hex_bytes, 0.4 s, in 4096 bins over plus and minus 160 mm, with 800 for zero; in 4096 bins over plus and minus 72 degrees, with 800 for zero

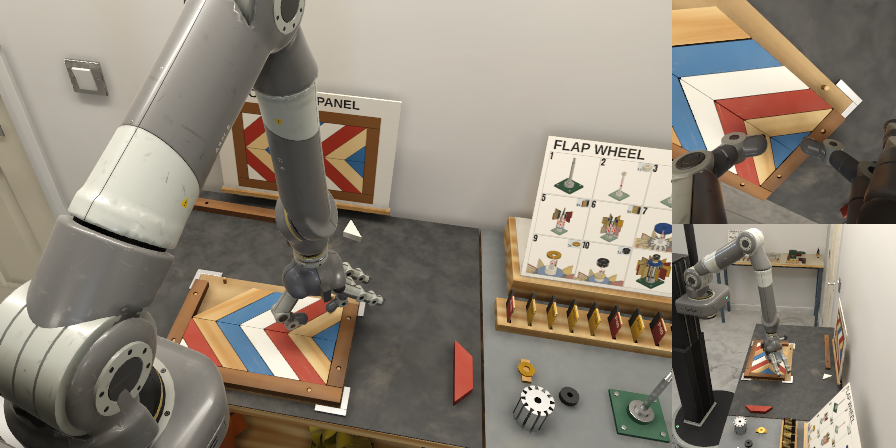R -14 877 667, 6 100 3, 90 -7 43, 39, tips 0 -32 158, 30 124 157, 0 30 160, -30 123 158. Base. Camera 1794, 2 69 73, 100 -3 0

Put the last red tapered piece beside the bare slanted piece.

57EA888307FD84A392BDF800800800800800800800800800800800800800800800
